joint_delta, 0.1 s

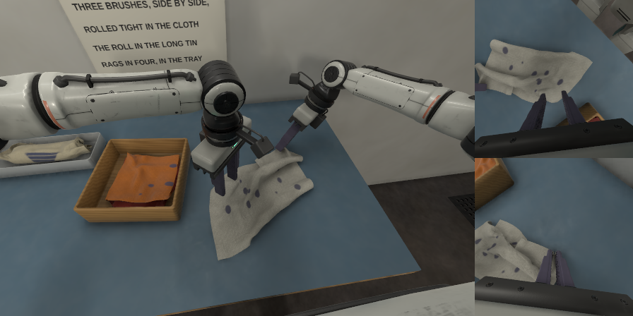R joints 74 41 -83 65 100 -70 -23, 582 -235 25, 7 37 -93, 67 -71 -24, 10. L joints 91 7 -96 90 88 -84 -49, 428 -37 92, 5 0 -100, -73 68 -3, 40. Torso joints 374. Base. Head -10 50. Camera 146 -13 519, 63 -11 -76, -18 -98 0

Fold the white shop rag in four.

R500500500500500500500498 L488472504407507499360500 E499500
